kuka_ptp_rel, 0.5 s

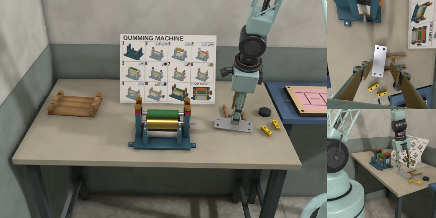R joints 71 30 134 -60 5 -2, 203 -594 898, 0 -25 -97, -17 -96 24, 69. Torso joints 98. Base. Camera 468 509 1627, 1 -84 -55, -100 -2 1

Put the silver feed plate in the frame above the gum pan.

PTP_REL {A1 -0.08, A2 1.95, A3 0.91, A4 -39.12, A5 -0.42, A6 39.22}
